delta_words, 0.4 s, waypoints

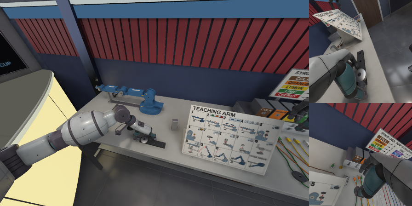R 663 370 318, 0 100 -1, 55 1 84, 54, tips 21 21 153, 30 95 154, 5 96 154. L -65 620 380, 0 100 0, -100 0 0, 31, tips 24 -23 135, 24 -93 137, 9 -54 93. Base. Head 3 39. Camera 1482, 0 63 78, 100 0 0

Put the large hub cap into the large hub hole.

R right 0 open 1t500500500m500500500 L down 1 tipaway 0 close 8t500495498i501506498m500500500 B500500500
